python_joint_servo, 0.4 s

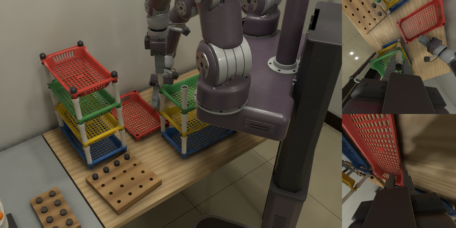R joints 23 91 29 41 46 48 -37, 428 -213 55, -3 60 -80, -44 -73 -52, 25. L joints -44 16 58 68 0 38 63, 350 -89 332, 0 0 -100, 33 -94 0, 22. Torso joints 945. Base. Camera -115 901 1037, 31 -70 -64, -92 -38 -2
right.servo_j([0.394, 1.580, 0.500, 0.716, 0.805, 0.839, -0.648])
right.gripper.move(0.025)
left.servo_j([-0.763, 0.281, 1.021, 1.182, 0.004, 0.655, 1.099])
left.gripper.move(0.022)
torso.move(0.945)
base.move(0.000, 0.000, 0.000)

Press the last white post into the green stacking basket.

right.servo_j([0.394, 1.583, 0.497, 0.714, 0.803, 0.841, -0.645])
left.servo_j([-0.761, 0.330, 1.041, 1.164, 0.004, 0.603, 1.097])
left.gripper.move(0.000)
